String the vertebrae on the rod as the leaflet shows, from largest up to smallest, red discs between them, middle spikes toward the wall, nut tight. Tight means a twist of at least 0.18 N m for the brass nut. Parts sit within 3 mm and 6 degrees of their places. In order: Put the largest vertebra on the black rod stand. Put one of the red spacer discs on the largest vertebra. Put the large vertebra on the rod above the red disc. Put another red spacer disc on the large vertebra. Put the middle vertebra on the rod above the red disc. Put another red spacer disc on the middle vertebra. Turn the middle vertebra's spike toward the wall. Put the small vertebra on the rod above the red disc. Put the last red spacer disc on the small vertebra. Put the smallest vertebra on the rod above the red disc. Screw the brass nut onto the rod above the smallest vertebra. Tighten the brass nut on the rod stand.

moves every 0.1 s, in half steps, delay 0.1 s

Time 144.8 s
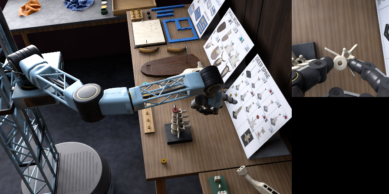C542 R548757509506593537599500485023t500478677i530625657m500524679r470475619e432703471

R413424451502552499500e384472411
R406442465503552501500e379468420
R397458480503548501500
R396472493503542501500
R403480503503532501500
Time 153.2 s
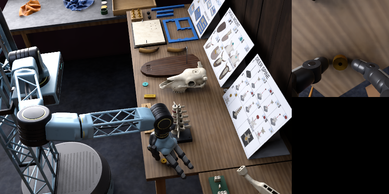C542 R497793467500600500579500439037t500468676i530622659m500529678r470624657e386699442

hold
hold
R500500500
R500502500
R500506500
R500506500
R500500500
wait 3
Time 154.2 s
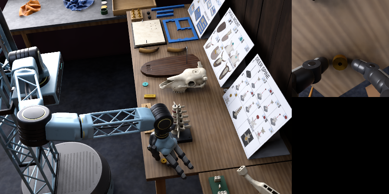C542 R497793467500600500579500439038t500468676i530622659m500529678r470624657e386699442

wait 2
Rt500502500i500503497m500498500
Rt500504500m500495500
hold
Rt500504500i500503497m500495500
Rt500504500m500495500
Rt500504500m500495500
Rt500504500m500495500
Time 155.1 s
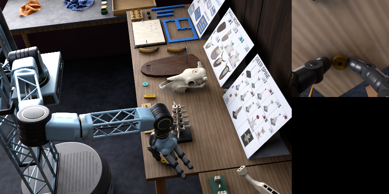C542 R497793467500600500579500439027t500472676i530621660m500523678r470624657e386699442

Rt500504500m500495500
Rt500504500m500499500
Rt500502499i500503497m500496498r500499501
Rt500505498i500500499m500490496r500495504
Rt500508497i500496503m500484494r500493506
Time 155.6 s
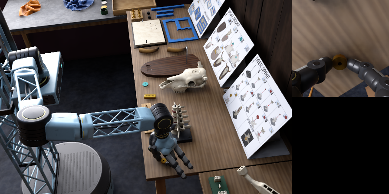C542 R497793467500600500579500439021t500476676i530621661m500520678r470624657e386699442

Rt500509497i500494505m500486495r500492506
Ri500494504m500486495r500492506
Rt500509497i500496503r500492506
Ri500496502r500492505
Ri500495503r500492505
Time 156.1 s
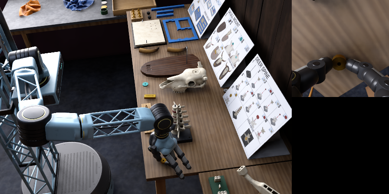C542 R497793467500600500579500439019t500476675i530611668m500518677r470614665e386699442

R500494500r500492505
R501474502i500494504r500492505
R502448510500496500500i500494503r500492504
R509422531501484502500r500491504
R516410552501472502500
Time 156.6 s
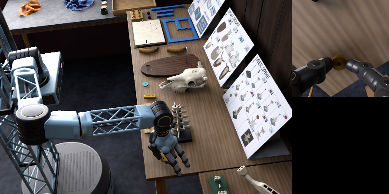C542 R497788467501600500580500440019t500476675i530604673m500518677r470602673e386696442

R525404567498460501500i500497502r500496502e531456521
R527402571498452501500i500495502e535460524
R529396570501446502500e538460527
R532394562501446502500i500498500r500499501
R538394562501448502500i500498501
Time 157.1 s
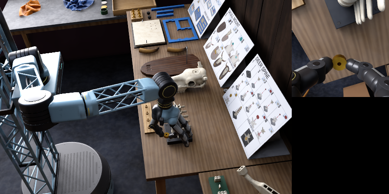C542 R503763483500600499596500473019t500476675i530596676m500518677r470595676e393684448

R541404563501452502500
R538424566501462502500
R532446562500474500500
R523470551500486500500
R514486537500494500500
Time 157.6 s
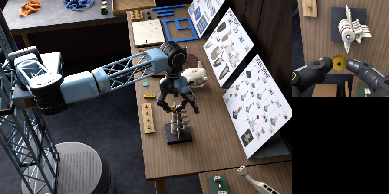C542 R513740501500600500599500512019t500476675i530594677m500518677r470595676e407675458

R506496519
R502498505
hold
hold
R499500503
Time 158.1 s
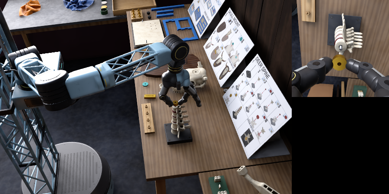C542 R515739504500600500599500513019t500476675i530594677m500518677r470594676e408674459

R501498506
R500498509
R500500511
R499502512
R500502511
